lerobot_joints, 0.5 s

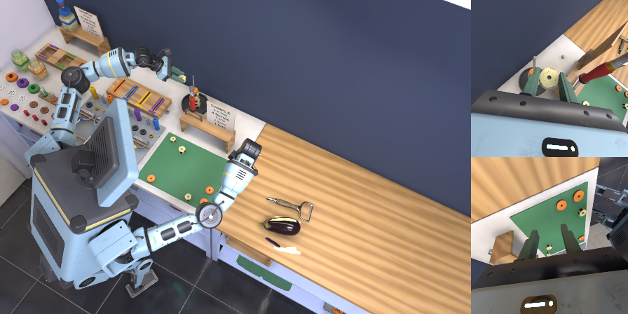R joints 114 21 -61 48 91 -116 -74, 611 -203 180, -26 26 -93, -94 -30 18, 44. L joints 138 49 -102 74 -66 49 -14, 706 287 280, 62 -45 -64, -58 -81 1, 36. Torso joints 411. Base. Camera 100 -737 1612, 35 34 -87, 77 -64 5
{"right_j1.pos": 113.8, "right_j2.pos": 21.0, "right_j3.pos": -60.8, "right_j4.pos": 48.2, "right_j5.pos": 90.8, "right_j6.pos": -115.5, "right_j7.pos": -74.4, "right_grip.pos": 40, "left_j1.pos": 137.6, "left_j2.pos": 48.7, "left_j3.pos": -102.0, "left_j4.pos": 74.2, "left_j5.pos": -66.3, "left_j6.pos": 48.9, "left_j7.pos": -13.8, "left_grip.pos": 32, "t1.pos": 410.7, "forward.pos": 0.0, "left.pos": 0.0, "turn_left.pos": 0.0}

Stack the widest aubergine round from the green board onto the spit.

{"right_j1.pos": 113.8, "right_j2.pos": 21.0, "right_j3.pos": -60.8, "right_j4.pos": 48.2, "right_j5.pos": 90.8, "right_j6.pos": -115.6, "right_j7.pos": -74.4, "right_grip.pos": 40, "left_j1.pos": 131.2, "left_j2.pos": 35.6, "left_j3.pos": -96.7, "left_j4.pos": 48.8, "left_j5.pos": -60.3, "left_j6.pos": 54.0, "left_j7.pos": -28.3, "left_grip.pos": 28, "t1.pos": 410.7, "forward.pos": -0.1, "left.pos": 0.0, "turn_left.pos": 0.0}
